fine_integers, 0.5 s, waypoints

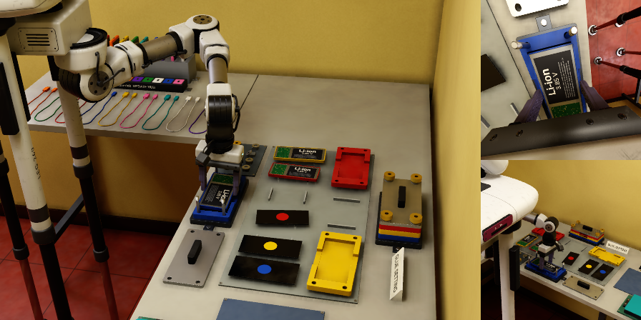R 571 -74 43, -6 3 -100, -99 10 6, 72. Base. Camera 827 -1415 929, -13 85 -51, 99 12 -4
57090,-7367,4254,20869,-23090,-970,7174,0,0,0

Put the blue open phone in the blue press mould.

57330,-7709,3743,20909,-23167,-610,6169,-14,2,0
